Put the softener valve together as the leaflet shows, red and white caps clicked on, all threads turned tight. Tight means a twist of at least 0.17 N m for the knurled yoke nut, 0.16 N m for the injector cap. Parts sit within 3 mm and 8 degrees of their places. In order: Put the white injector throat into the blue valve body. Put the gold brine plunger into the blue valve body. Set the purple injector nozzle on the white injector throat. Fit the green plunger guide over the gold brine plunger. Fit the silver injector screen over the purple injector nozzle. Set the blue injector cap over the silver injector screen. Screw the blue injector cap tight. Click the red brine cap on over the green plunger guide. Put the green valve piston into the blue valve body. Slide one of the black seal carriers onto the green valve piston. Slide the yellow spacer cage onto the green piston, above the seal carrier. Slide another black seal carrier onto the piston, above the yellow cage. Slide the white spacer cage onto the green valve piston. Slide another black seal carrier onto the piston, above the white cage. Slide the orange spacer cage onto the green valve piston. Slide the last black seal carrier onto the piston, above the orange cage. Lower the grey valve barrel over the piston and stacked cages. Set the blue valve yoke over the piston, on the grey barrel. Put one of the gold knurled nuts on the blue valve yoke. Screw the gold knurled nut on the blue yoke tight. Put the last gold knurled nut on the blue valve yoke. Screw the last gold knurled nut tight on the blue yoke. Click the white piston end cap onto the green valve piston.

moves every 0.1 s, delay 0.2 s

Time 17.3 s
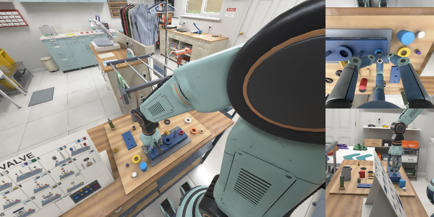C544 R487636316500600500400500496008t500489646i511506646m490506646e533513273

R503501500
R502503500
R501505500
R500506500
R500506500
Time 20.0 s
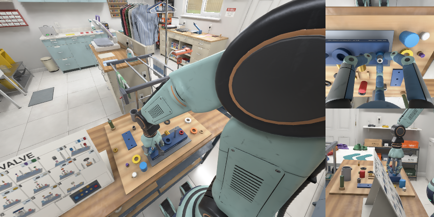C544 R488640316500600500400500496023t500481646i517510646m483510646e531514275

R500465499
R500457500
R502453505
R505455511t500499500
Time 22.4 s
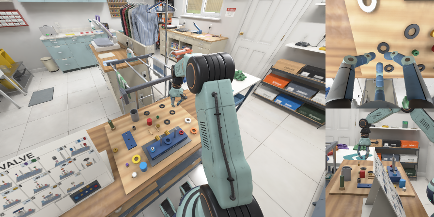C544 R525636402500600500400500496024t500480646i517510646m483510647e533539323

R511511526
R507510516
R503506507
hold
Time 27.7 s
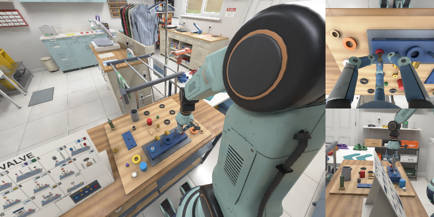C544 R530636343500600500400500496008t500488646i511507646m491505646e536514280

R500506500
R500506500
R500506500
R500505500
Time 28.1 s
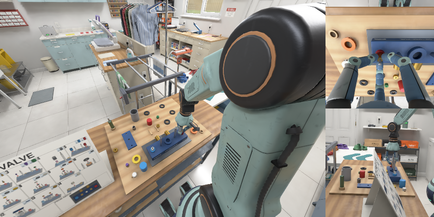C544 R530639344500600500400500496008t500488646i511507646m491505646e536515282

R500500500
hold
hold
hold
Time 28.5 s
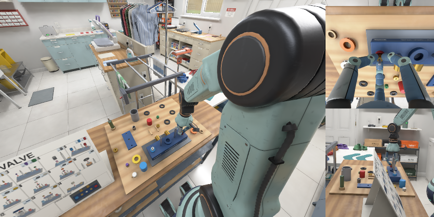C544 R530640344500600500400500496008t500488646i511506646m491505646e535515283

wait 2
Rt500512494i485491491m514491491
Rt500505498i494497497m505497497
Rt500499500i501500500m499500500
Rt500497500i502501500m498501500
Rt500495500i504502500m496502500
Rt500495500i505503500m494504500
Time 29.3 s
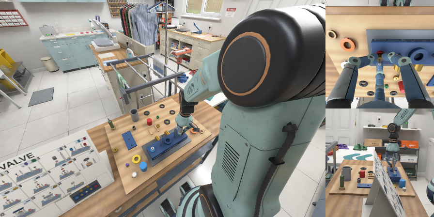C544 R530640344500600500400500496009t500487646i512507646m490506646e535515283

Rm493504500
R500500499i501501500m496502500
hold
Rm500500501
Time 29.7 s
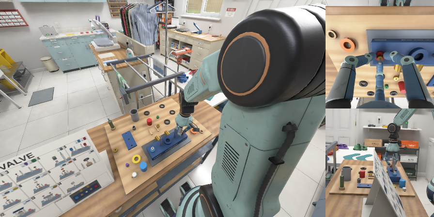C544 R530640344500600500400500496020t500481647i516509646m486508646e535515283

hold
hold
R500488500
R500475500
R500462500
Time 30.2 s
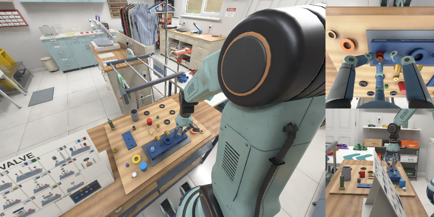C544 R530639343500600500400500496023t500481647i517510646m483510647e535515283

R500454500
R498449498
R493451496i501500501
R479463488
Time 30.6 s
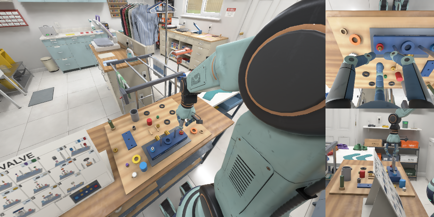C544 R529622343500600500400500496023t500481647i517510646m483510647e537512272

R465481480
R456496475500500500500
R453506473
R453510473
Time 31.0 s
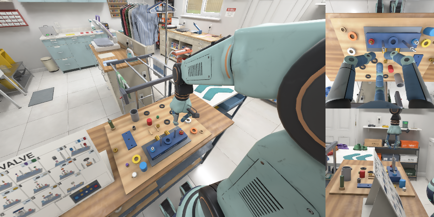C544 R521609338500600500400500496024t500480647i518510647m483510647e540511261

R453510474
R452510473
R451511472
R452511472
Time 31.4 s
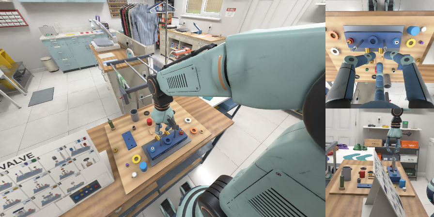C544 R498612326501600501400501496024t500480647i518510647m483510647e543511261

R452511473
R452510473
R452511473
R453513473
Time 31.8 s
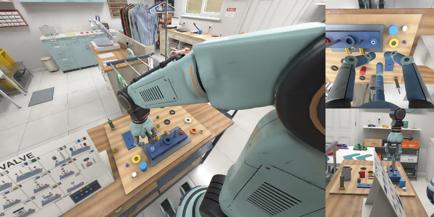C544 R477616314501600501400501496024t500480647i518510647m483510647e539511267

R455518474
R466531481
R477544487
R489548493
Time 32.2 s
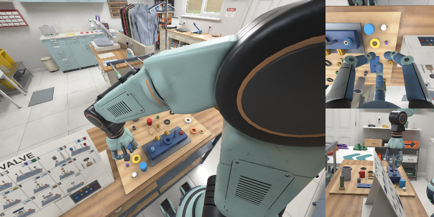C544 R458622303501600500400501496024t500481647i518510647m483510647e528514273

R496546498
R500536500
R500523500
R501512500
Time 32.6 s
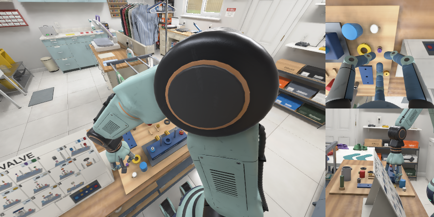C544 R454640300501600500400501496024t500481647i518510647m483510647e514519279

hold
R500500500
hold
R500501500
R500507500
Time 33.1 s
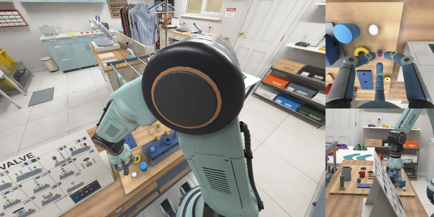C544 R454646300500600500400500496024t500480647i518510647m483510647e511521280

R500514500
R500515500
R500512499
R500507499
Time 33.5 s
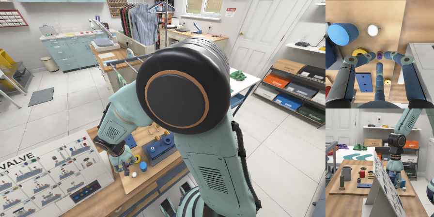C544 R454650300500600500400500496024t500480647i518510647m483510647e509522281

hold
hold
Rt500505500i494497500m505497500
hold
Rt500505500i494497500m505497500
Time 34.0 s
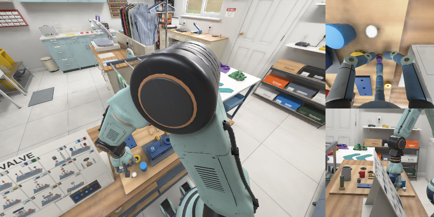C544 R454653300500600500400500496024t500480647i518510647m483510647e507523282

Rt500505500i494497499m506497499
Rt500505500i494497499m506497499
Rt500503499i496498498m504498498
Rt500508495i489494493m511493493
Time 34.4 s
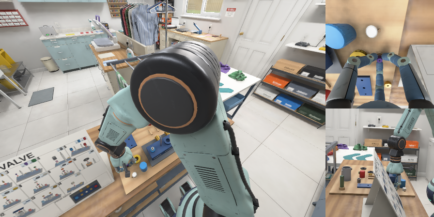C544 R454653300500600500400500496012t500486647i512507647m488507647e507523282

Rt500513492i482490488m518489488
Rt500515492i481489487m520489487
hold
Rt500514492
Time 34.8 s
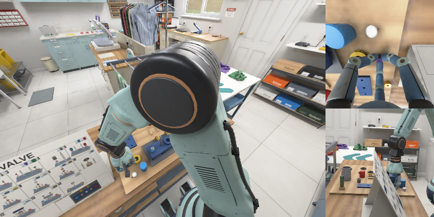C544 R454653300500600500400500496009t500487646i510506647m489506647e507523282

Rt500510495i487492492m514492491
hold
R501499500
R504492502t500510495
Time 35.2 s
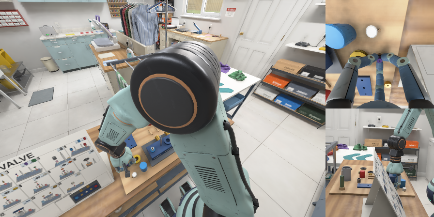C544 R454653300500600500400500496008t500488646i510506646m489506647e507523282

R508485504
R519482509
R528481514
R535479516
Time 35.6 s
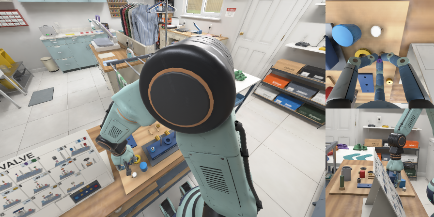C544 R456649301500600500400500496008t500487646i510506646m489506646e510521281

R537478517t500511494i486492491m514491491
R538478517t500512493i484491490m516490490
R536479517t500514493i482490489m518489489
R533481516t500514492i482490488m519489487
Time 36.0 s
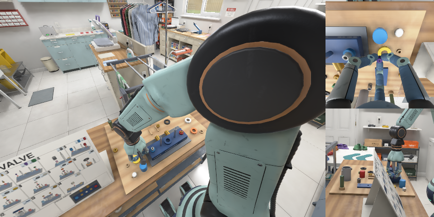C544 R472639309499600500400499496008t500487646i510506646m489506646e523516278

R528485514
R519494509
R511503505t500512494i485491491m516490490
R505505503t500511495i487492492m514491492
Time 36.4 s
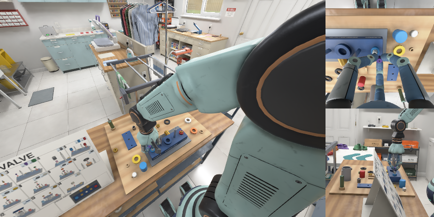C544 R484632314499600500400499496008t500488646i510506646m489506646e534512272

R501502501500500499500t500510495i487493493m513492492
hold
hold
R500501500
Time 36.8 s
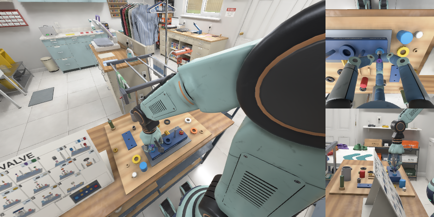C544 R487633316500600500400500496008t500487646i510505646m489506646e535512272

R500503500
R499504501
R499505501
R500506500
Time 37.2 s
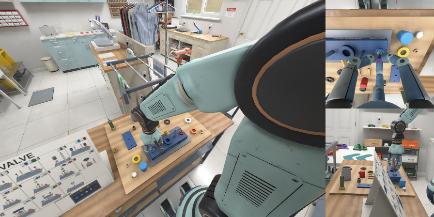C544 R487634316500600500400500496009t500487646i510506646m489506646e534512272

R501506499
R500505500
R500504500
R500503500
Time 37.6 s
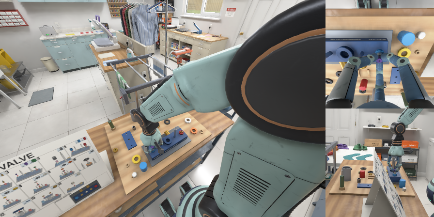C544 R487636316500600500400500496009t500487646i510506646m489506646e533513273

R500500500t500511494i487492492m514491491
Rt500513493i485491490m516490490
hold
hold
Ri485491491
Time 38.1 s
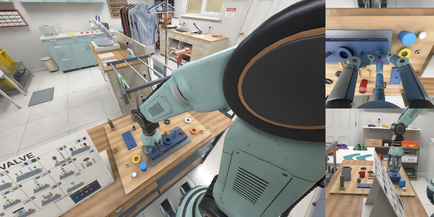C544 R487637316500600500400500496008t500487646i510506646m489506646e532513274

hold
Rt500512494i486492492m515491491
Rt500506497i493496496m508495496
Rt500499500i500500499m499500500
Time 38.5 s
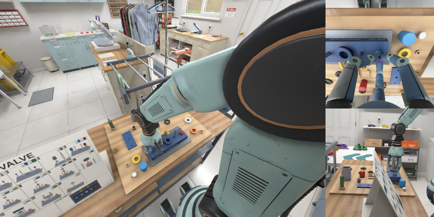C544 R487637316500600500400500496008t500487646i510505646m489506646e532513274

Rt500498500i502501500m498501500
Rt500496500i503502500m496502500
Rt500495500i506503500m495503500
Rt500495500i505503500
Rt500498500m498502500
hold
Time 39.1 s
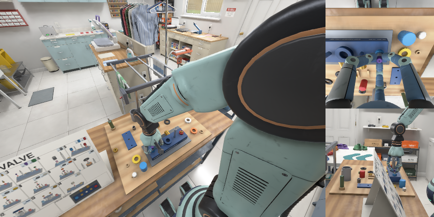C544 R487637316500600500400500496017t500483646i514508646m485508647e532513274

hold
R500488500
R500475500
R500462500
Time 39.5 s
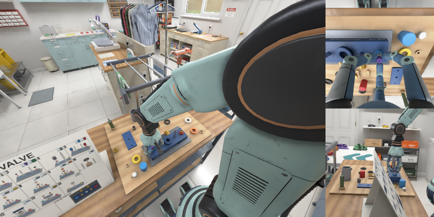C544 R487637316500600500400500496023t500481646i517510646m483510647e532513274

R500455501t500496500i503502500m496502500
R501457511
R502465523500499500500
R502489536500497500500
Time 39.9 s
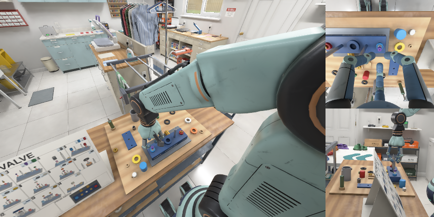C544 R487619317500600500400500496027t500479646i518510646m482511647e540511267

R502513545500496500500
R502525550500496499500
R503527549500497499500
R503528549501497500500
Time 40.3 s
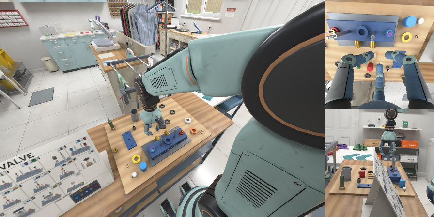C544 R488617333500600500400500492031t500477646i520511647m479512647e536512271

R503528548501496500500
R503528548501496500500
R503527548501497500500
R503528548501497500500
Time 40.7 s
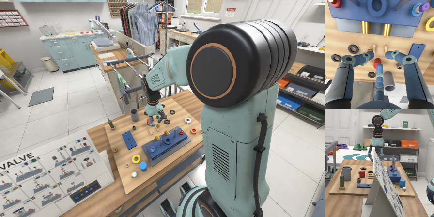C544 R490629354500600499401500486031t500477646i520511647m479512647e526518288

R503528548501496500500
R503525544501497500500
R502523539501497501500
R501519528
